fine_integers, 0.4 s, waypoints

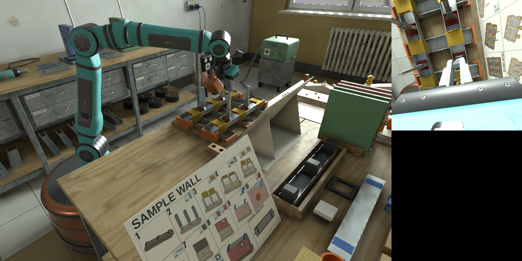R 753 273 226, 12 32 -94, 94 -35 0, 14. Base. Camera 1058 -745 664, -36 76 -53, 91 41 -4
75311,27251,22556,-23898,-16623,-4206,1368,0,0,0

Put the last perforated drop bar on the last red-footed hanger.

75278,27252,18935,-23892,-16617,-4214,0,0,2,0
